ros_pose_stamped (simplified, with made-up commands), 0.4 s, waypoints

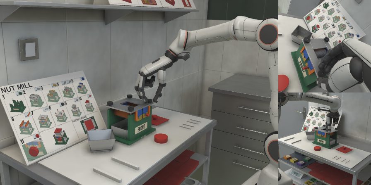R 631 41 171, 3 3 -100, 64 77 4, 22, tips 22 45 177, 34 89 178, 9 88 178, -14 57 94, -30 55 85. Base. Camera -190 907 530, 69 -67 -27, -69 -72 2
pose: {position: {x: 0.6308, y: 0.0406, z: 0.1708}, orientation: {x: 0.341, y: 0.940, z: 0.018, w: 0.007}}
gripper: {position: 0.0220}
thumb: {thumb_x: 0.0216, thumb_y: 0.0451, thumb_z: 0.1767}
index: {index_x: 0.0343, index_y: 0.0887, index_z: 0.1779}
middle: {middle_x: 0.0093, middle_y: 0.0880, middle_z: 0.1781}
ring: {ring_x: -0.0141, ring_y: 0.0574, ring_z: 0.0940}
little: {little_x: -0.0305, little_y: 0.0552, little_z: 0.0846}
base: {forward: 0.0000, left: 0.0000, turn_left: 0.000}

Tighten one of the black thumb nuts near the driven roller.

pose: {position: {x: 0.6289, y: 0.0415, z: 0.1701}, orientation: {x: 0.452, y: 0.892, z: 0.018, w: 0.010}}
gripper: {position: 0.0035}
thumb: {thumb_x: 0.0219, thumb_y: 0.0567, thumb_z: 0.1749}
index: {index_x: 0.0327, index_y: 0.0865, index_z: 0.1769}
middle: {middle_x: 0.0088, middle_y: 0.0825, middle_z: 0.1768}
ring: {ring_x: -0.0142, ring_y: 0.0574, ring_z: 0.0931}
little: {little_x: -0.0298, little_y: 0.0552, little_z: 0.0836}
